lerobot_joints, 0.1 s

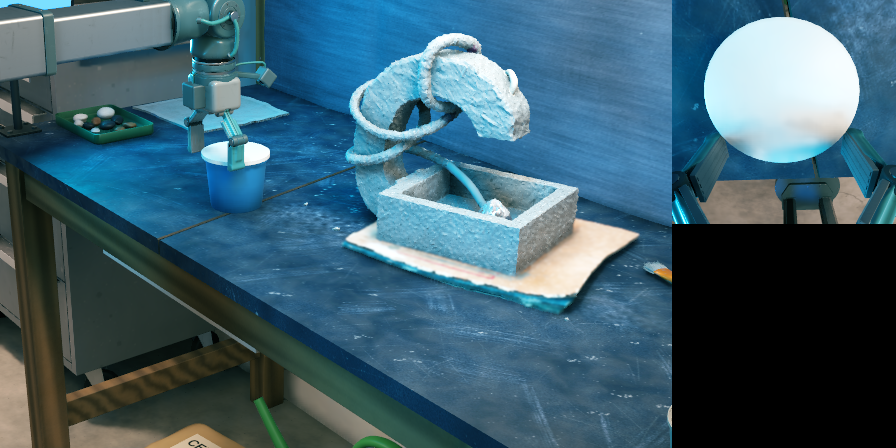R joints -9 89 177 177 0 -89 9, 855 122 80, 0 0 -100, 0 -100 0, 96. Torso joints 608. Camera -21 -1201 613, 60 71 -37, 77 -64 2
{"j1.pos": -8.6, "j2.pos": 89.3, "j3.pos": 177.0, "j4.pos": 177.0, "j5.pos": 0.0, "j6.pos": -89.2, "j7.pos": 8.6, "grip.pos": 100, "t1.pos": 607.9}

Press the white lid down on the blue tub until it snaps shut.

{"j1.pos": -8.6, "j2.pos": 90.2, "j3.pos": 175.1, "j4.pos": 175.0, "j5.pos": 0.0, "j6.pos": -90.2, "j7.pos": 8.6, "grip.pos": 100, "t1.pos": 607.9}
